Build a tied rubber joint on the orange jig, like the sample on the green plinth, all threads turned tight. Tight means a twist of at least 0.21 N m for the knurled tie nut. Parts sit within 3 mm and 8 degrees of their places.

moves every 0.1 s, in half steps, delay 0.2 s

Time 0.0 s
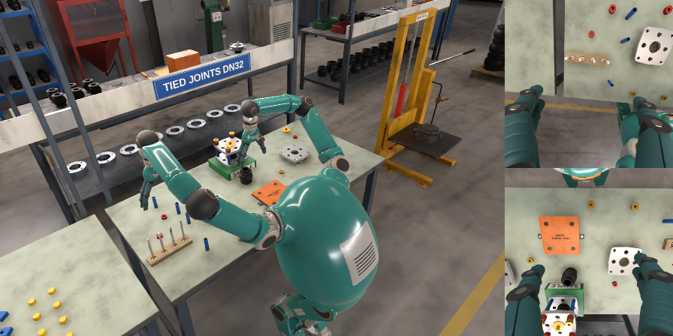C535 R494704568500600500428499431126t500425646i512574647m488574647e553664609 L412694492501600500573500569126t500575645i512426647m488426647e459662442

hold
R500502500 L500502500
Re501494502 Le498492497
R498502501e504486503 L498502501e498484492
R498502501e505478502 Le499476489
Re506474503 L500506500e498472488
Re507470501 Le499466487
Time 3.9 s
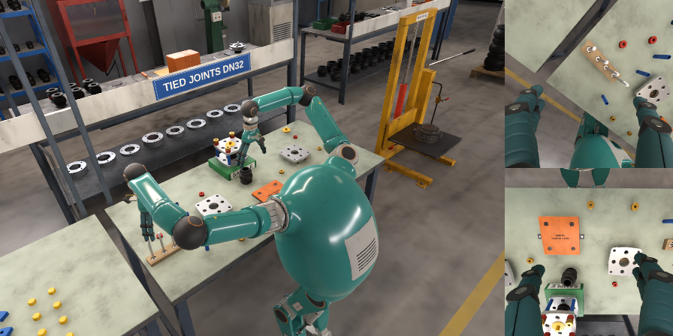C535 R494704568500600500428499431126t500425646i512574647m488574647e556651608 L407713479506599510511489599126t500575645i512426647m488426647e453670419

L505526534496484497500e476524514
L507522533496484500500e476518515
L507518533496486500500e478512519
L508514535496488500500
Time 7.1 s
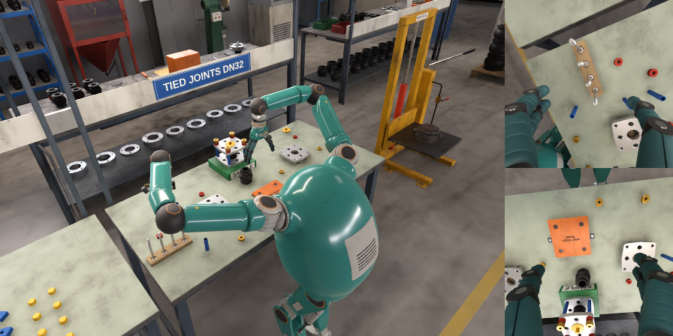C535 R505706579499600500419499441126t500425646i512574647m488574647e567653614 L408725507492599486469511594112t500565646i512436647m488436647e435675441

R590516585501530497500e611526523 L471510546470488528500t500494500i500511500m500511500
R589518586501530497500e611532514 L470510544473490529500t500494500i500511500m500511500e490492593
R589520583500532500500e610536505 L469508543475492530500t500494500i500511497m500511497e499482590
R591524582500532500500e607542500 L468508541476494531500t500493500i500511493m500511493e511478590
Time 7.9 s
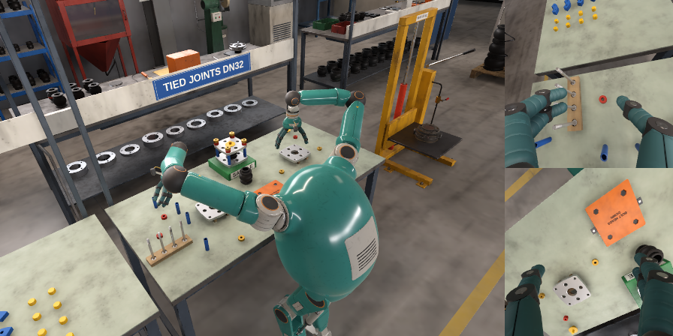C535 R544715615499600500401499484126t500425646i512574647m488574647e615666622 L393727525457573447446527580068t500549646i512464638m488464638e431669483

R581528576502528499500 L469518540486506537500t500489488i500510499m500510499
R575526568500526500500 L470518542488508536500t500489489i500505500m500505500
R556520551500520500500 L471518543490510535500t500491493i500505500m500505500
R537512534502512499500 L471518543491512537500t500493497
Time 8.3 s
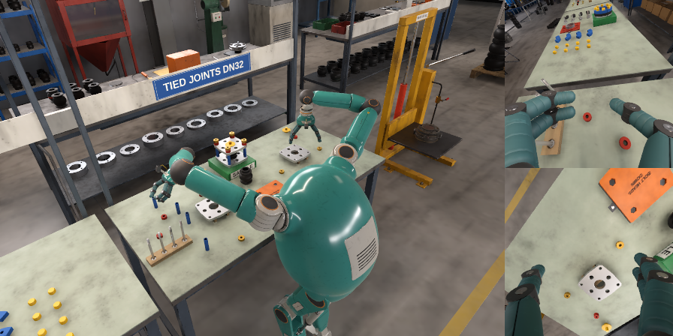C535 R562721632500600500400500506126t500425646i512574647m488574647e632674617 L386730534439552440441521578042t500535635i512476631m488476631e434672499

R517506518502506499500 L474516544492514539500t500494499
L477516545494516538500t500495500
L480516543496516534500
L483514539497514531500t500495499i500503499m500503499
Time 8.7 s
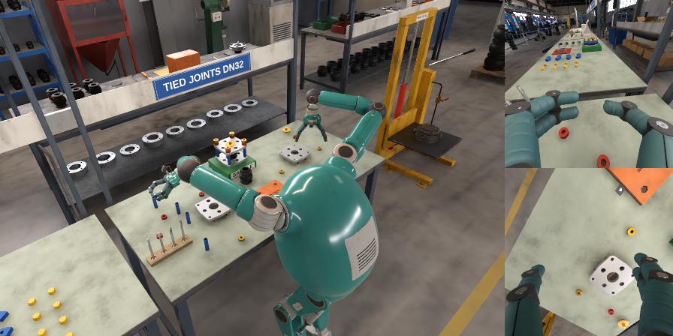C535 R569724639500600500401500514126t500425646i512574647m488574647e638677613 L380733544422528444444510582030t500526630i512479631m488479631e437680511

L489510529499512523500t500497500i500501500m500501500
L494508522499508514500t500497498i500503499m500503499
L497504511499504507500t500499500i500499500m500499500
hold
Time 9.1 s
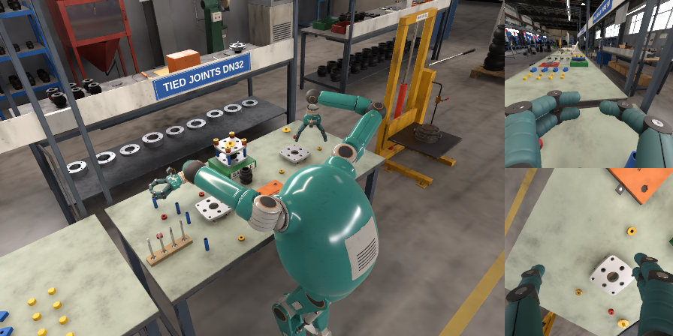C535 R569724639500600500401500514126t500425646i512574647m488574647e638677613 L376735551414511451451500587024t500522629i512481630m488481630e440687519

hold
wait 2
B496496503
B489490508
B481483514
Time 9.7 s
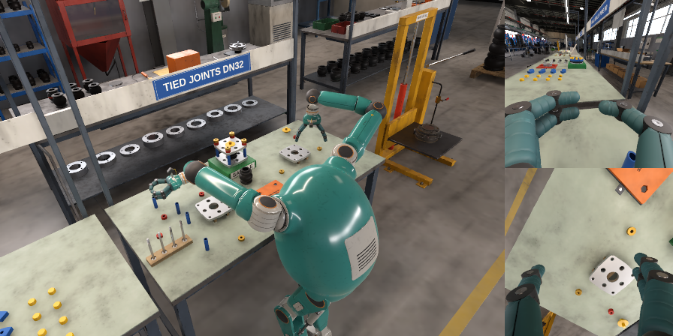C535 R569724639500600500401500514126t500425646i512574647m488574647e638677613 L376735552413509452452500588024t500521629i512480630m488480630e441689520

R508498498500500500500 B474477520
B469471524
B465467527
R501502502 B462465529
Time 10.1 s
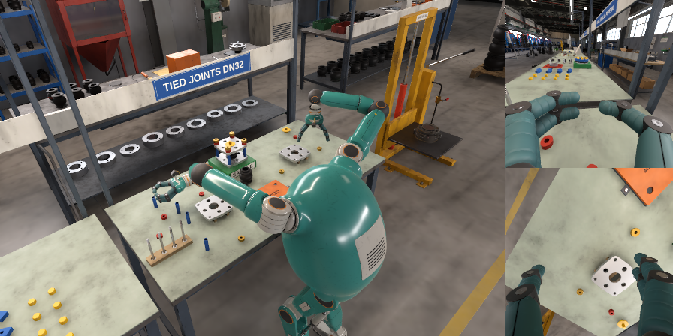C535 R573724638500600500401500510126t500425646i512574647m488574647e643677616 L384735545415509448448500586024t500521629i512480630m488480630e450689515

B462465529
B463467528
B466469526
B471473523
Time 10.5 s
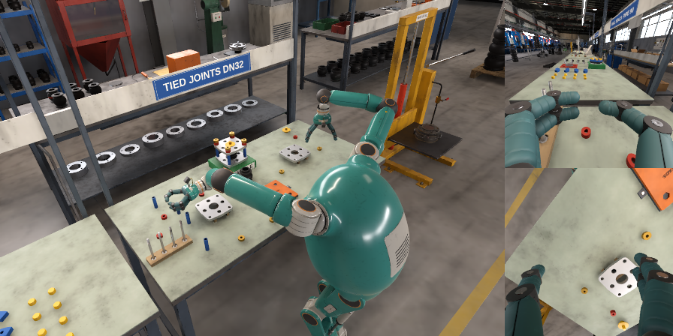C535 R583724638500600500400500502126t500425646i512574647m488574647e655677622 L403735529419509441441500581024t500521629i512480630m488480630e471689505

B477478518
B483485513
B490492508
hold
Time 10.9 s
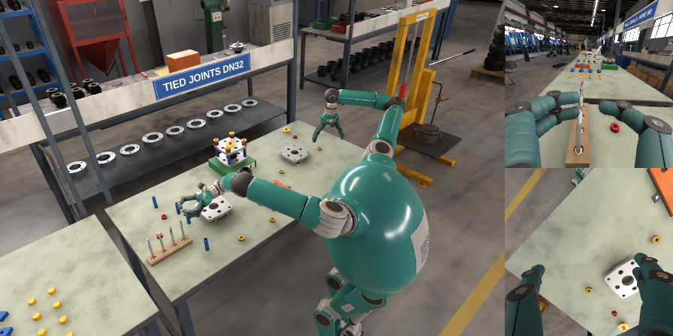C535 R592724639500600500400500495126t500425646i512574647m488574647e664677627 L419735517424509436436500577024t500521629i512480630m488480630e488689497

hold
hold
hold
hold
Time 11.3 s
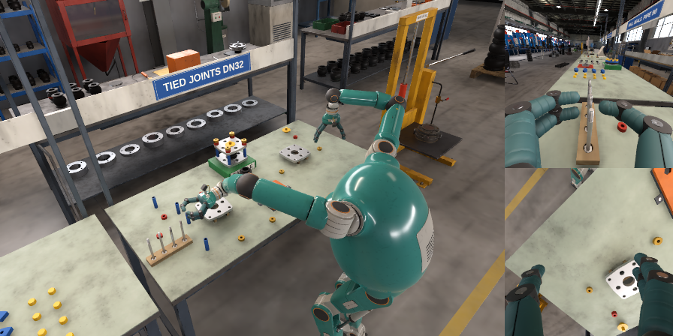C535 R593724639500600500400500493126t500425646i512574647m488574647e665677628 L422735514425509435435500576024t500521629i512480630m488480630e492689496

hold
hold
hold
L500520500
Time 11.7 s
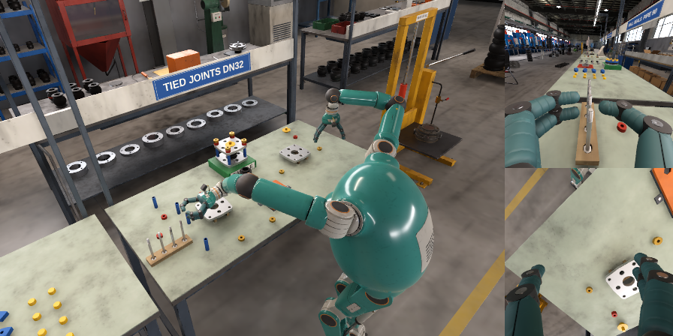C535 R593724639500600500400500493126t500425646i512574647m488574647e665677628 L422735514425509435435500576024t500521629i512480630m488480630e492689496

L502540499
L501556497
L501560497
L501550497
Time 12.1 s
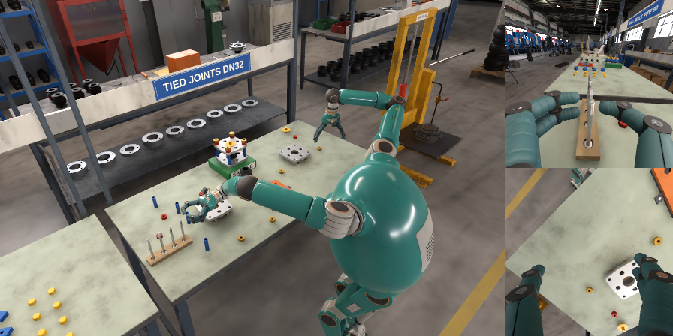C535 R593724639500600500400500493126t500425646i512574647m488574647e665677628 L422741514425509435435500576024t500521629i512480630m488480630e492692497

L502532499
L501516497
hold
L500502500
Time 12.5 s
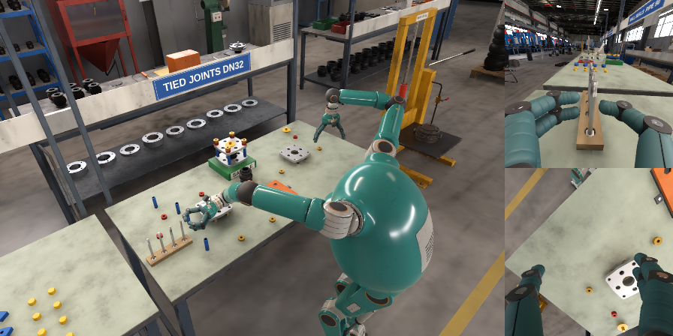C535 R593724639500600500400500493126t500425646i512574647m488574647e665677628 L422750514425509435435500576024t500521629i512480630m488480630e492699499

hold
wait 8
L486498496
L474494494500498500500
L472494490
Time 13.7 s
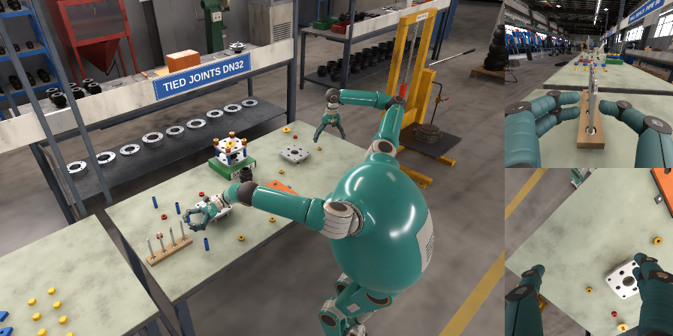C535 R593724639500600500400500493126t500425646i512574647m488574647e665677628 L422750514425509435435500576024t500521629i512480630m488480630e492700499

L476498490
L482498487
L486500487
L492500493
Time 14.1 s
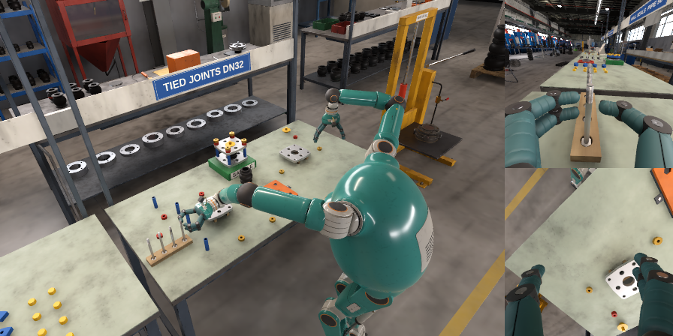C535 R593724639500600500400500493126t500425646i512574647m488574647e665677628 L417749512425509434434500575024t500521629i512480630m488480630e492701498

hold
L500500500
Lt500496500i500504500m500504500
Lt500495500i500505500m500505500
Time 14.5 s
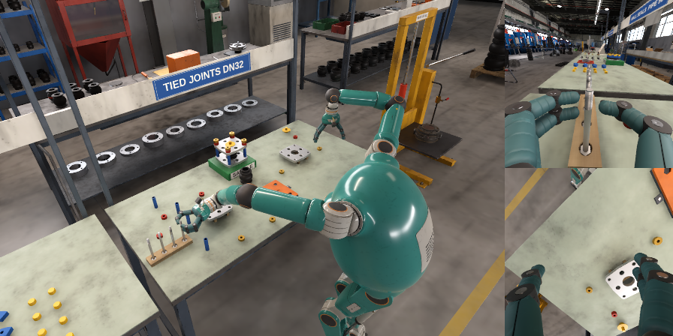C535 R593724639500600500400500493126t500425646i512574647m488574647e665677628 L415749510425509434434500575024t500521629i512480630m488480630e491701497

hold
Lt500496500i500505500m500505500
Li500505500m500505500
Lt500497500i500505500m500505500
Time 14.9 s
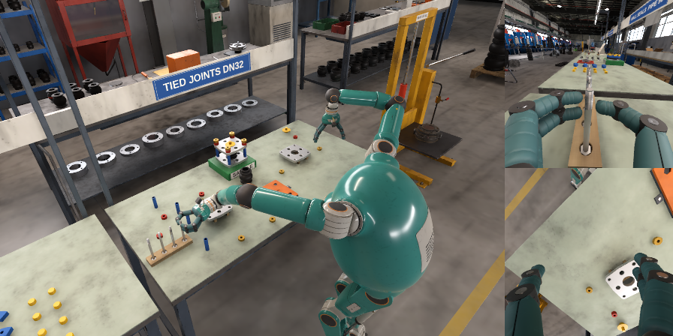C535 R593724639500600500400500493126t500425646i512574647m488574647e665677628 L415749510425509434434500575015t500517629i512484630m488484630e491701497

Lt500497500i500505500m500505500
Lt500496500i500505500m500505500
Lt500501500i500505500m500499500
Lt500499499i500501499m500501499
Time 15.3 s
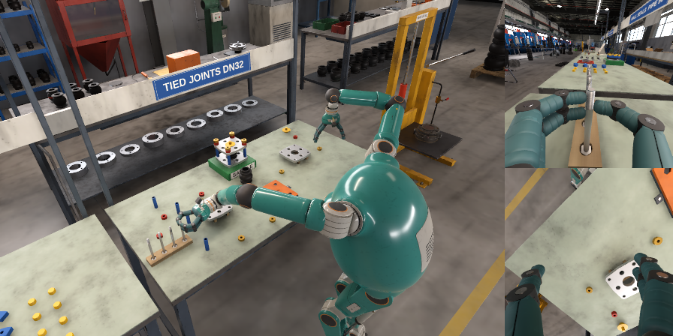C535 R593724639500600500400500493126t500425646i512574647m488574647e665677628 L415749510425509434434500575007t500514630i512490631m488489631e491701497

Lt500497497i500502498m500503498
Lt500493496i500503497m500505497
hold
Lt500494497i500505498m500505498
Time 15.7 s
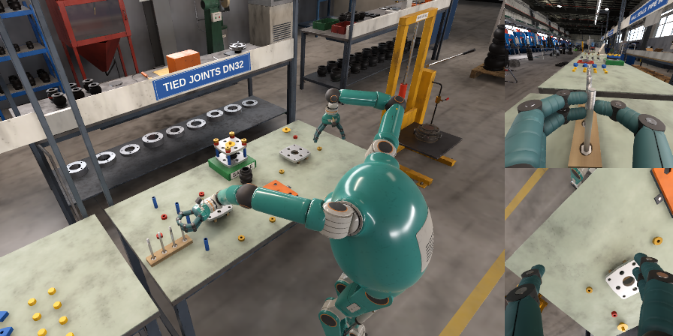C535 R593724639500600500400500493126t500425646i512574647m488574647e665677628 L415749510425509434434500575006t500514629i512491630m488490630e491701497

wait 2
L503470505t500494497
L510444515500502500500
L531444544503512498500
L556464576504522495500
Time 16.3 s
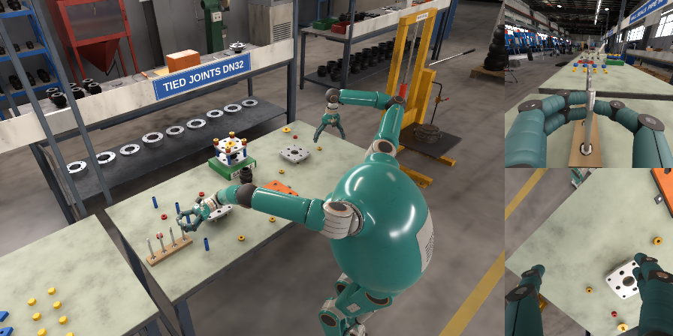C535 R592724639500600500400500493126t500425646i512574647m488574647e665677628 L415747511425509434434500575005t500513629i512491630m488491630e491700497

L569478596503526494500
L575490602503526494500
L575494602503526494500
L574494601503528494500
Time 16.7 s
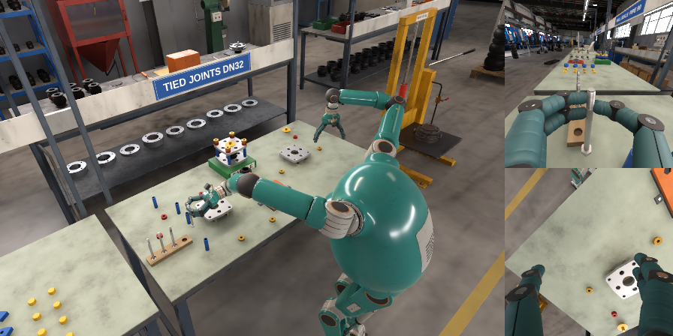C535 R593724639500600500400500493126t500425646i512574647m488574647e665677628 L425738525417512445445500584005t500513629i512491630m488491630e493689499

L572494602503528494500
L574496601503528494500
L575494602502528492500
L576496600502528492500
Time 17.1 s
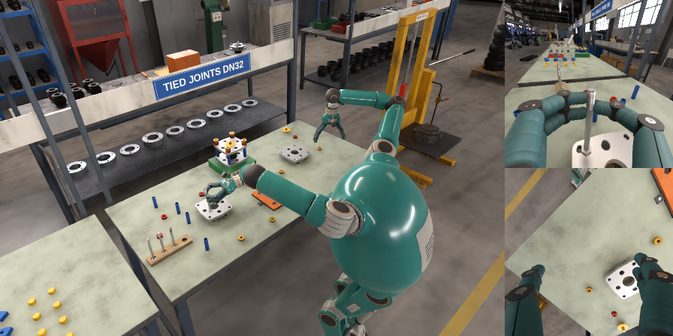C535 R593724639500600500400500493126t500425646i512574647m488574647e665677628 L441737548408518464463500593005t500513629i512491630m488491630e499685507

L582498594502528492500
L589504586501528493500e540490539
L596508579501528493500
L601512574501528493500
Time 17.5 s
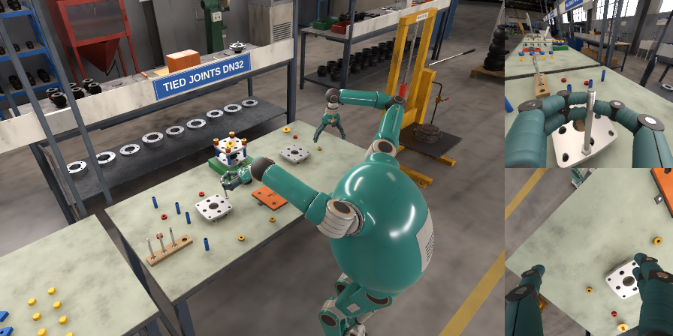C535 R593724639500600500400500493126t500425646i512574647m488574647e665677628 L458737570404523484483500599005t500513629i512491630m488491630e506684516

L604514568501528493500
L606514563501528493500
L610514558500528491500
L610514554500526491500
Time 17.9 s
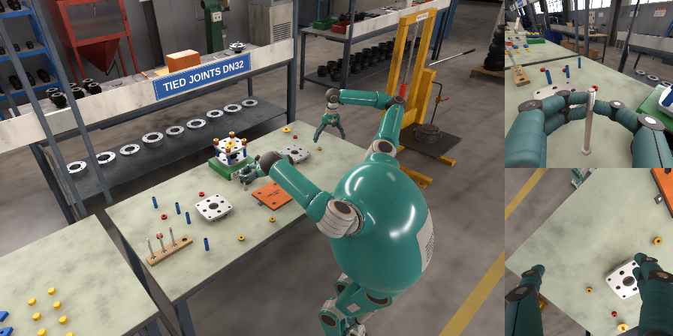C535 R593724639500600500400500493126t500425646i512574647m488574647e665677628 L479739586404528504504500600005t500513629i512491630m488491630e515683524

L605514549499524494500
L594514542499524494500
L568510531500518496500
L542506518499510498500
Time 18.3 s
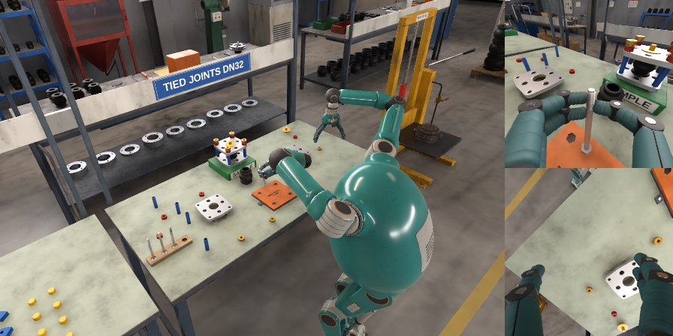C535 R593724639500600500400500493126t500425646i512574647m488574647e665677628 L503743599408534522523500597005t500513629i512491630m488491630e524684531

L522504511499504498500
L510502506
L504500503500502500500
L502500499500502500500
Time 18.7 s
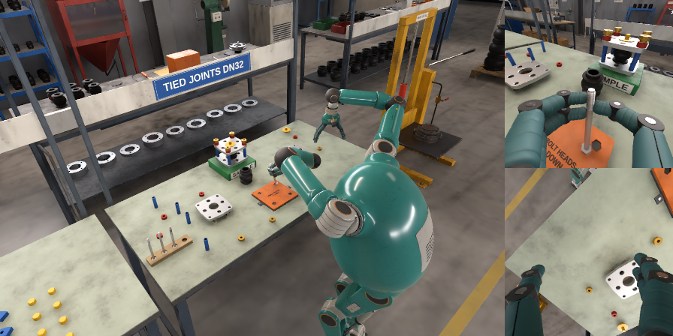C535 R593724639500600500400500493126t500425646i512574647m488574647e665677628 L513744604412536530532500595005t500513629i512491630m488491630e529685534

hold
hold
hold
L493506516499500494500
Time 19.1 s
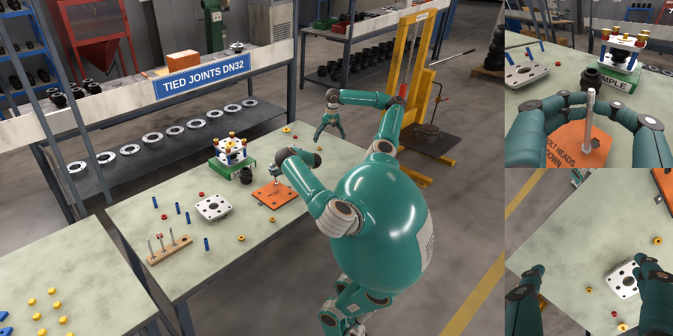C535 R593724639500600500400500493126t500425646i512574647m488574647e665677628 L514744604412536531533500594005t500513629i512491630m488491630e529685534

L486514528499500489500
L487516526498500492500
L489516517499502494500t500495498i500505497m500506497
L491514509
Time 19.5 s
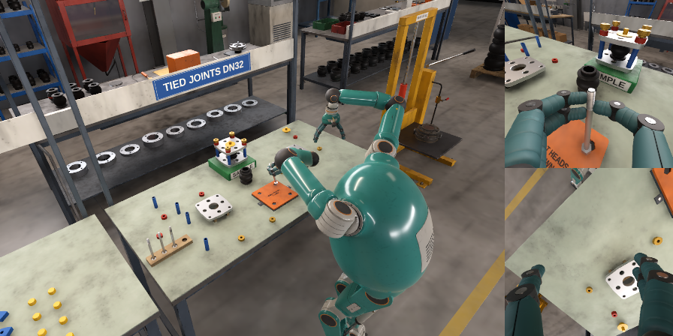C535 R593724639500600500400500493126t500425646i512574647m488574647e665677628 L512747608414540530533499594005t500513629i512491630m488491630e529687534

L491510505500500500500
L498506501503500505500
L506502499503500510500
L511502496505500513500
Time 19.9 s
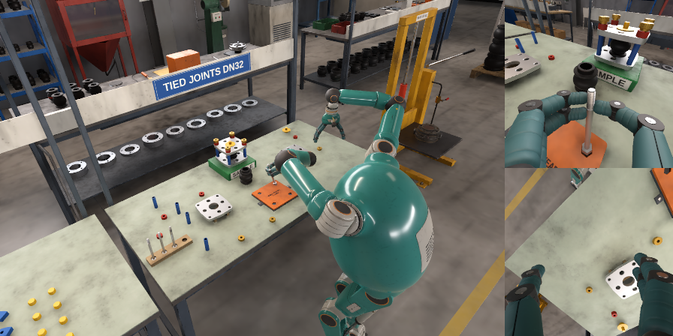C535 R593724639500600500400500493126t500425646i512574647m488574647e665677628 L510749610414541531533499594005t500513629i512492630m488491630e529689534

L515500494508500518500
L520502491508500523500
L523504492509500525500
L519504494506500519500
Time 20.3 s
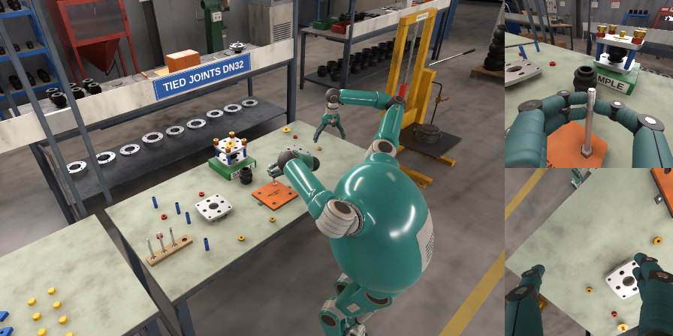C535 R593724639500600500400500493126t500425646i512574647m488574647e665677628 L513749609410530533534498594005t500513629i512492630m488491630e532691536

L513502495505500513500
L505504497502498508500
L502504499
L500502500500500500500
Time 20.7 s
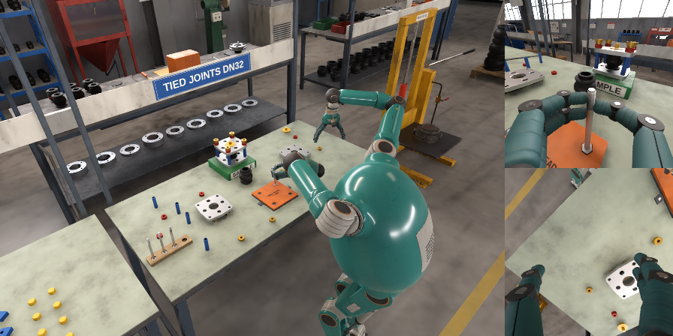C535 R593724639500600500400500493126t500425646i512574647m488574647e665677628 L516749607407516534534498594005t500513629i512492630m488491630e537694539

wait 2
Lt500497499i500502499m500502499
Lt500499500i500501500m500501500
Lt500502500i500498500m500499500
Lt500503500i500497500m500497500
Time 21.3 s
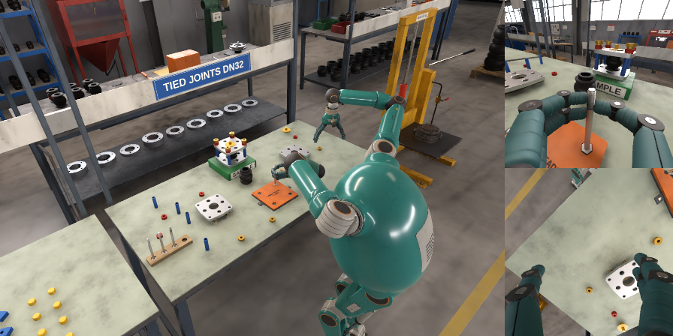C535 R593724639500600500400500493126t500425646i512574647m488574647e665677628 L517749607407515534534498594005t500513630i512492630m488491630e538695539

Lt500504499i500496499m500496499
Lt500508500i500491500m500490500
L500500500t500505500i500491500
hold
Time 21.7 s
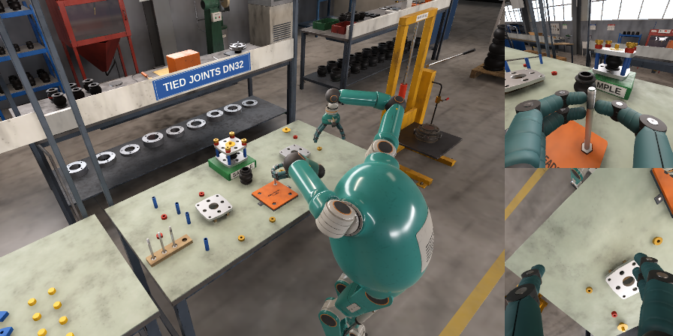C535 R593724639500600500400500493126t500425646i512574647m488574647e665677628 L517750607407515534534499594010t500516630i512489630m488489630e538695539

hold
hold
hold
hold
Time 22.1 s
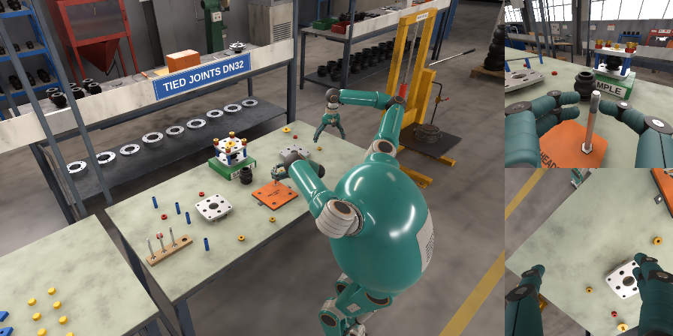C535 R593724639500600500400500493126t500425646i512574647m488574647e665677628 L517750607407515533534499594024t500521630i512480630m488480631e538695539

hold
hold
hold
hold
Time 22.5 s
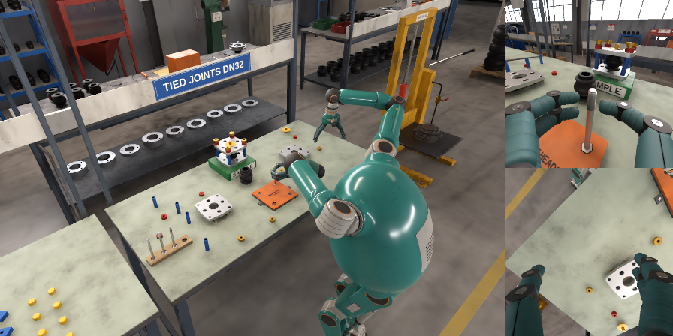C535 R593724639500600500400500493126t500425646i512574647m488574647e665677628 L517750607407515533534499594024t500521630i512480630m488480631e538695539

hold
hold
hold
hold
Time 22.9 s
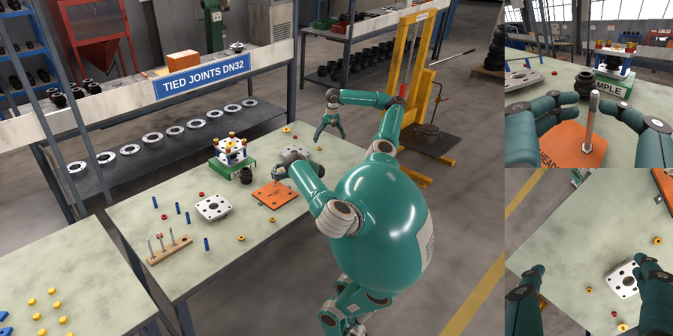C535 R593724639500600500400500493126t500425646i512574647m488574647e665677628 L517750607407515533534498594024t500521630i512480630m488480631e538695539

hold
hold
hold
hold
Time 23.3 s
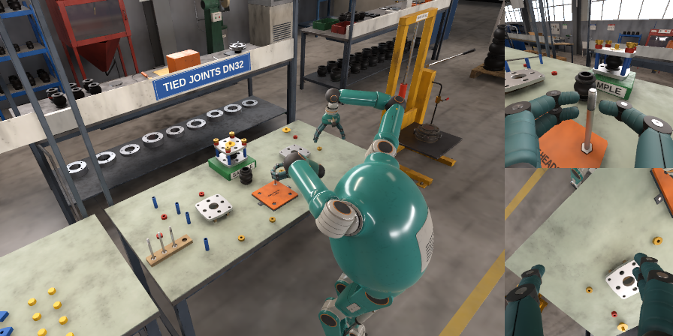C535 R593724639500600500400500493126t500425646i512574647m488574647e665677628 L517750607407515533534498594024t500521630i512480630m488480631e538695539

hold
hold
hold
hold
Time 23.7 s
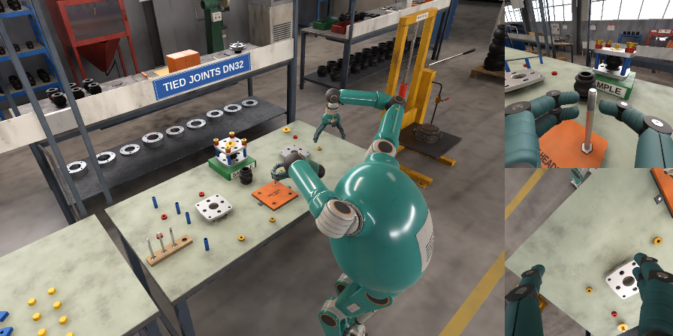C535 R593724639500600500400500493126t500425646i512574647m488574647e665677628 L517750607407515533534498594024t500521630i512480630m488480631e538695539

hold
hold
hold
hold
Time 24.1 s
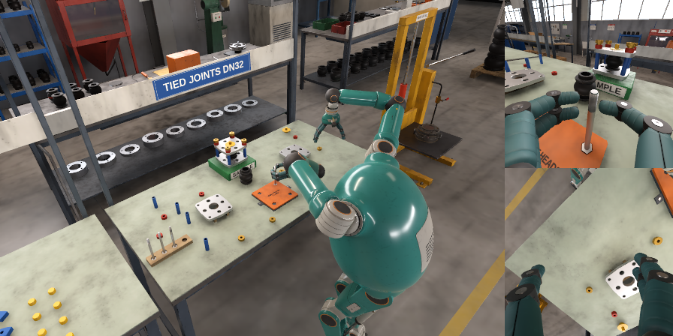C535 R593724639500600500400500493126t500425646i512574647m488574647e665677628 L517750607407515533534498594024t500521630i512480630m488480631e538695539

hold
hold
hold
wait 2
L500472500
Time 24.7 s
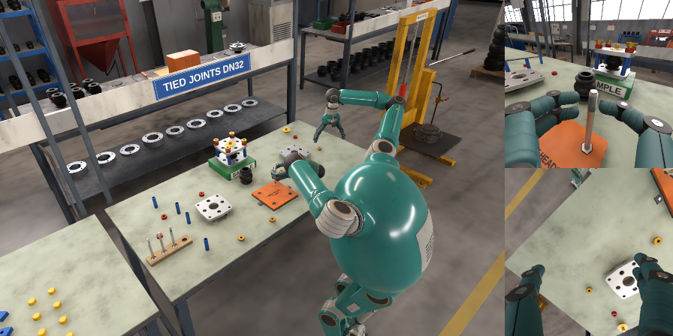C535 R593724639500600500400500493126t500425646i512574647m488574647e665677628 L517750607407515533534498594024t500521630i512480630m488480631e538695539

L497444499
L488422495500498500500
L472422486500494500500
L439448472501486502500
